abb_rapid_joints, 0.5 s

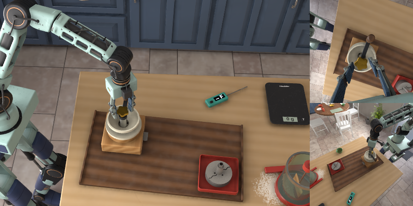R joints -59 28 -62 97 25 71 37, 488 102 1117, 0 -1 -100, 71 70 -1, 55. Torso joints 394. Camera 828 -855 2551, -13 57 -81, 97 25 2
MoveAbsJ [-59.3,27.8,-62.2,96.6,25.3,71.5,36.9], vmax, fine, tool0;
g_MoveTo 55.4;
Set_torso [393.5];

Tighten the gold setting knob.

MoveAbsJ [-50.4,22.5,-48.1,96.5,17.4,69.2,-18.8], vmax, fine, tool0;
